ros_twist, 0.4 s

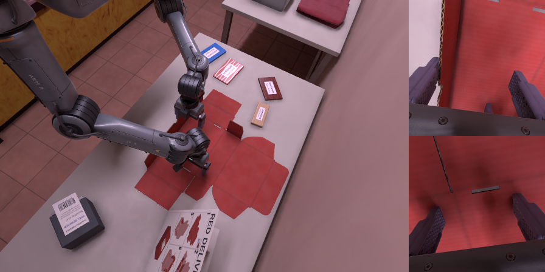R 410 -93 815, 0 0 -100, -100 1 0, 94. L 307 36 880, 3 -1 -100, 100 -1 3, 94. Base. Camera 571 -433 1732, -18 45 -87, 85 51 9

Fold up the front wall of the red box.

right_twist: {linear: {x: 0.000, y: 0.000, z: 0.000}, angular: {x: 0.00, y: 0.00, z: 0.00}}
right_gripper: {position: 0.094}
left_twist: {linear: {x: 0.103, y: 0.018, z: -0.042}, angular: {x: 0.01, y: 0.00, z: 0.01}}
left_gripper: {position: 0.094}
cmd_vel: {linear: {x: 0.000, y: 0.000}, angular: {z: 0.000}}
